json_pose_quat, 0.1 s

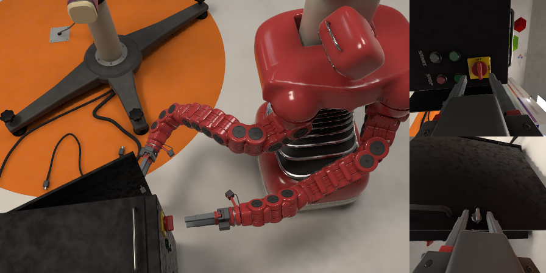R 141 -766 319, 88 -46 -13, -11 5 -99, 40. L 401 -569 506, 1 -100 0, 0 0 100, 50. Camera 836 -503 1867, -49 1 -87, 11 99 -5
{"right": {"position": [0.141, -0.766, 0.319], "rotation": [0.340, -0.389, 0.642, -0.567], "gripper": 0.040}, "left": {"position": [0.401, -0.569, 0.506], "rotation": [0.707, 0.707, 0.004, 0.004], "gripper": 0.050}}

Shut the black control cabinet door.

{"right": {"position": [0.202, -0.744, 0.319], "rotation": [0.389, -0.420, 0.599, -0.559]}, "left": {"position": [0.401, -0.569, 0.505]}}
